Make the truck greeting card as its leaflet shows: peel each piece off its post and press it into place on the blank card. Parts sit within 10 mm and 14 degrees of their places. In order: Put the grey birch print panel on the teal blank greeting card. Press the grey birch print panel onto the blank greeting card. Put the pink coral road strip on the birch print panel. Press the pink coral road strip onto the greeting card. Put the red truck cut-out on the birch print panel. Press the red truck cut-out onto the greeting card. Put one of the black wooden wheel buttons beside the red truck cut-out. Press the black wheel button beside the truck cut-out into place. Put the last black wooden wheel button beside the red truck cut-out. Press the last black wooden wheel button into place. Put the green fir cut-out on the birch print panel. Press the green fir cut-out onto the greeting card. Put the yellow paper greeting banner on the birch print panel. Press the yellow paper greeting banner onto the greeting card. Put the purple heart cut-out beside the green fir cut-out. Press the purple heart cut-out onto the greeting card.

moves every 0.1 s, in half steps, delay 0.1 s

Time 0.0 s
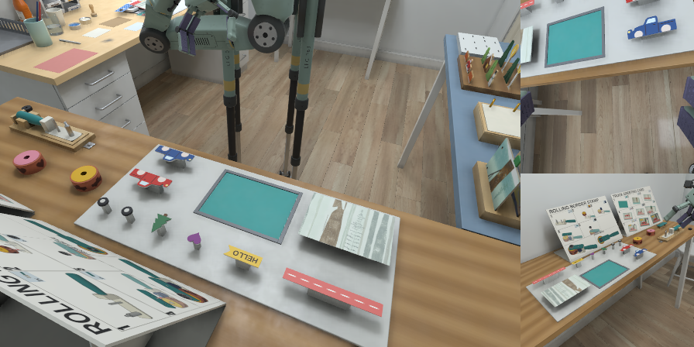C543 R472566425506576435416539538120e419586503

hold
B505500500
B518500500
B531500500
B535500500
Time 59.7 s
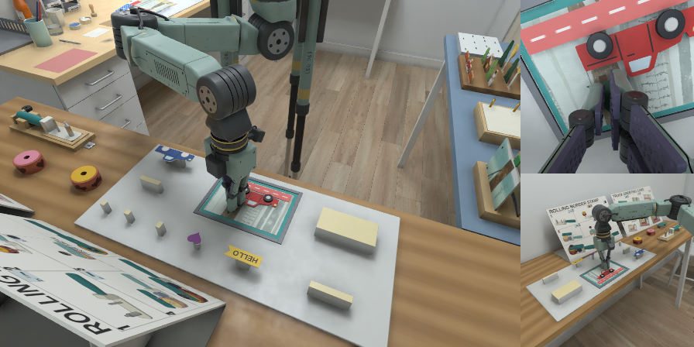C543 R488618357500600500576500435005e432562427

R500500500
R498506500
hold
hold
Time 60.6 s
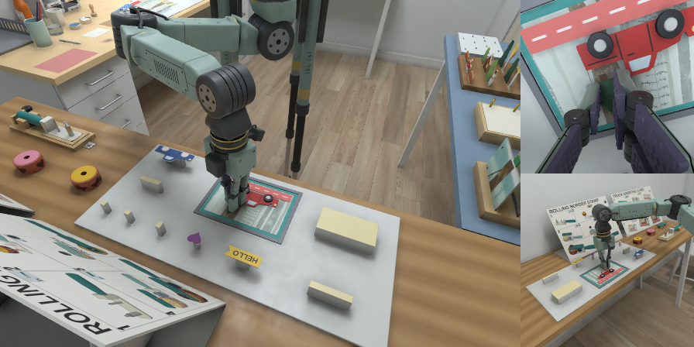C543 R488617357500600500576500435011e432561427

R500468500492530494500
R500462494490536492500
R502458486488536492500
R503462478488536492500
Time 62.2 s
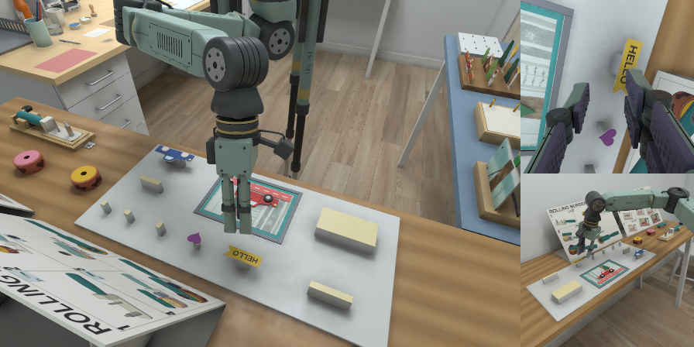C543 R494602331501594465484466407032e437553423

R507500476488534494500
R504500488492520496500
hold
R498500500500502500500
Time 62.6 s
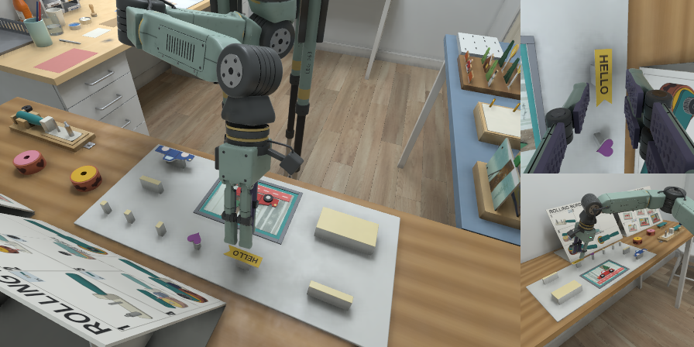C543 R496602326497591459462461416032e439552420

hold
R500500500
R500502498502498500500
R500510492516500500500
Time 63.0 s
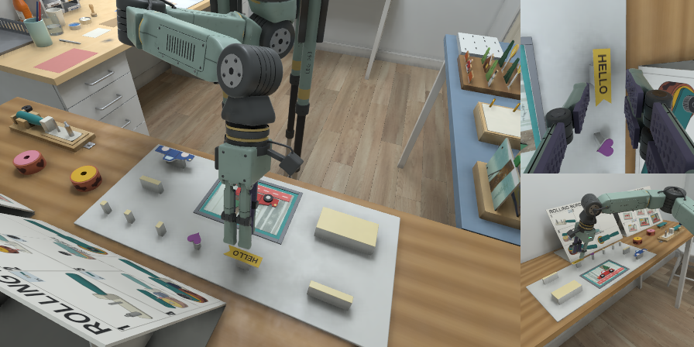C543 R495602326496591459462461416032e439552420

R498520486530500497500
R500526484538500497500
R498528486538500497500
R500526488536500497500
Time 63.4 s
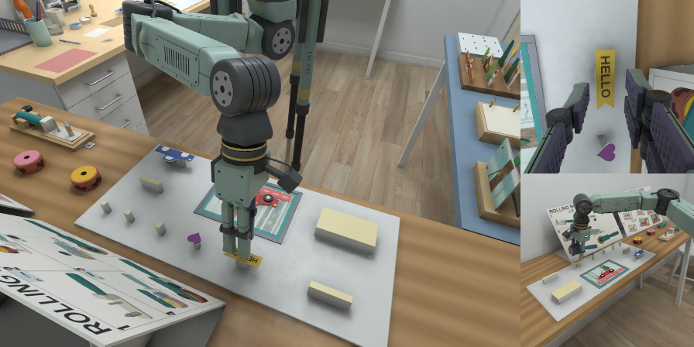C543 R495605323498597477461478411032e446553412

R498526490534500497500
R500520494522500499500
R500516498
hold
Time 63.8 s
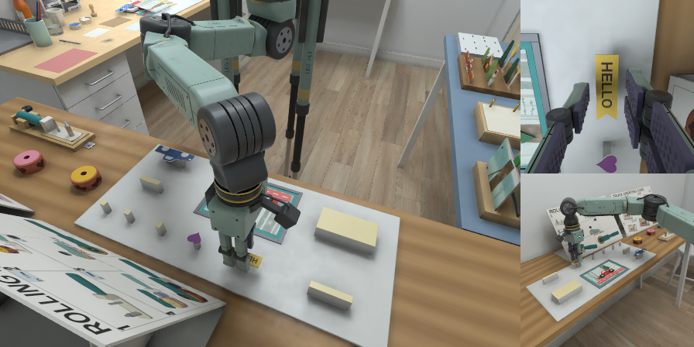C543 R495611321500600500461500408032e455557402

R500502500
hold
R500500500500500500483
hold
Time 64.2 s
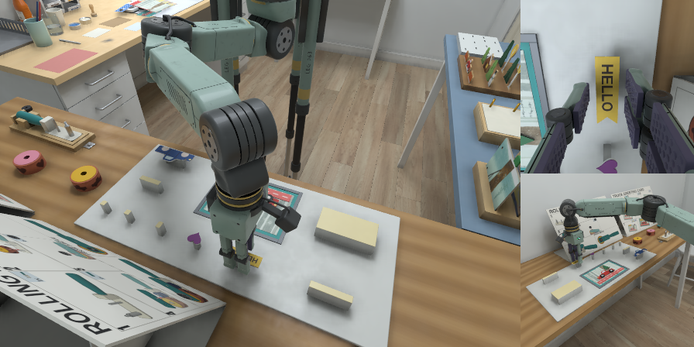C543 R495612321500600500461500408032e456557402

hold
hold
hold
hold
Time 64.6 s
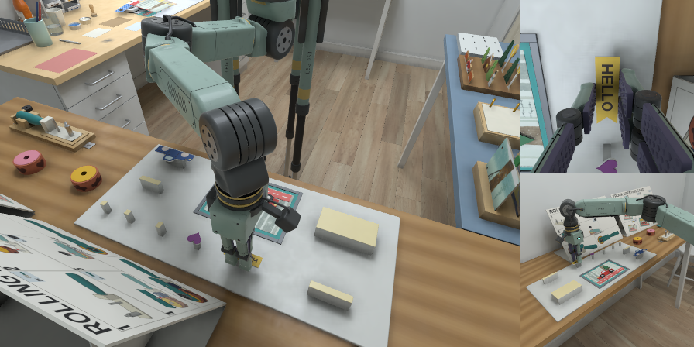C543 R495612321500600500461500408020e456557402

R500498500500500500495
R500492500
R500484502498500500500
R502470510492500500500
R507460522484500500500
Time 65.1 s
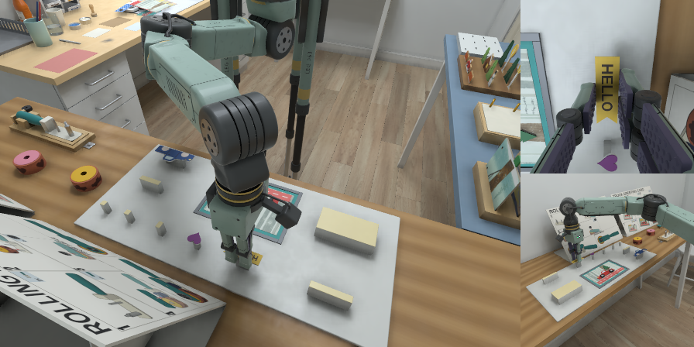C543 R495609322500600499461499408020e455556403

R515470552476500501500
R522492577470500501500
R524512591466500501500e422496586
R526520589466500499500e432508580
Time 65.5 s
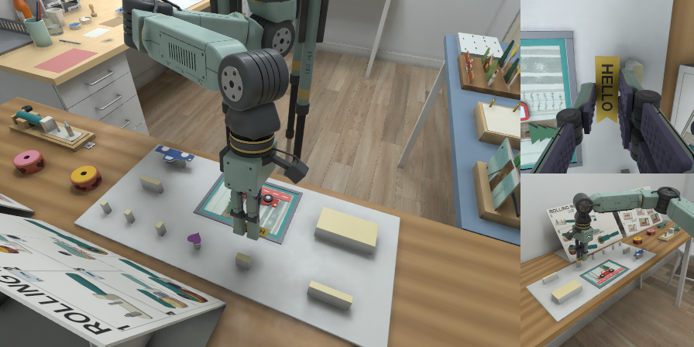C543 R498605334498598479461480410020e444551414

R522522573472500499500e454506561
R515518552482500498500
R509512530490500500500
hold
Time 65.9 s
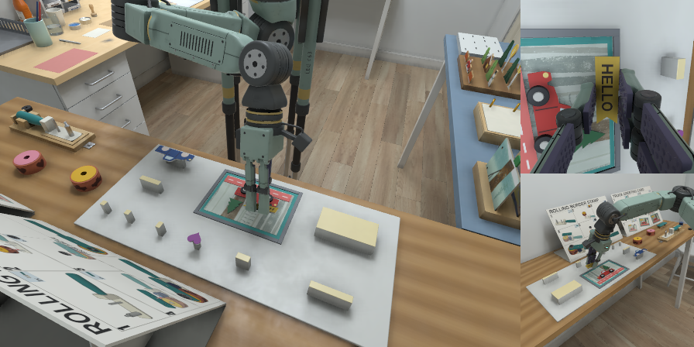C543 R503609348498592461461463416020e434552428

hold
hold
R500510496516500500500
R500520492530500499500
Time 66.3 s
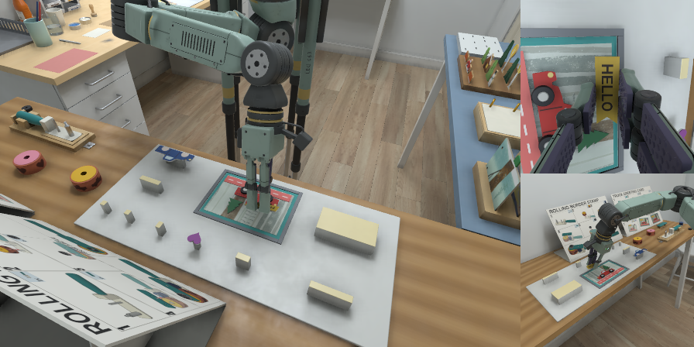C543 R503609348498592461461463415020e433552429

R500524490538500499500
R498524490536500499500
R498524492536500499500
R500524494534500499500
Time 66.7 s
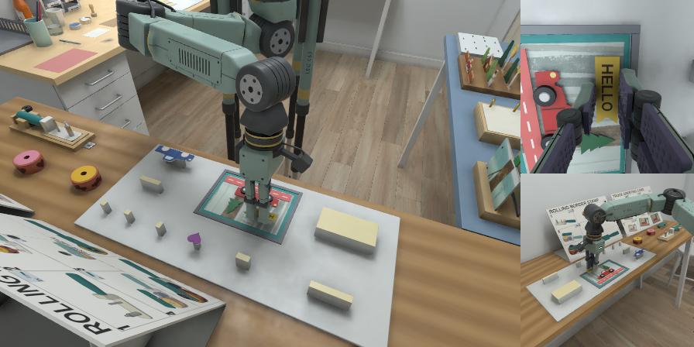C543 R502614346499599487461488409020e439554420

R500520496522500499500
R500514498
R500508500
R500504500498500500510
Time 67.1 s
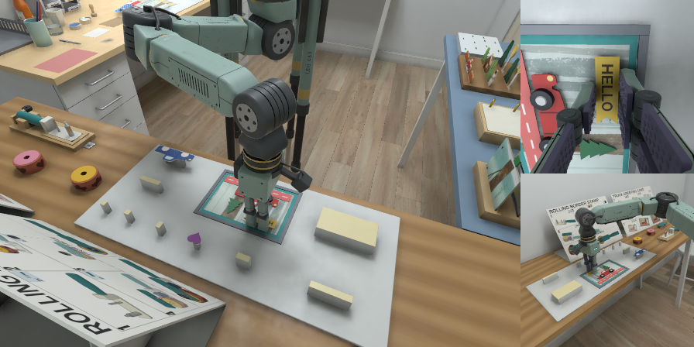C543 R502618346500600501461500408020e443556413

R500502500498500500505
hold
hold
R500498500
R500492500
